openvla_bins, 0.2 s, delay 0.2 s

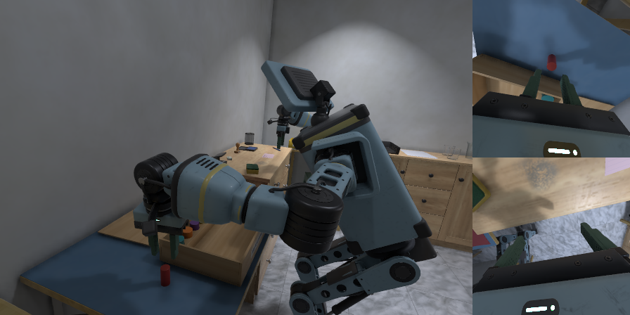R 271 -75 1439, -5 97 25, 34 -22 91, 110. L -172 224 566, -4 93 37, -98 -11 15, 39. Base. Camera 462, 5 -97 -25

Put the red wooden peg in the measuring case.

128 128 128 128 128 128 255 128 128 128 123 128 129 89 128 128 128
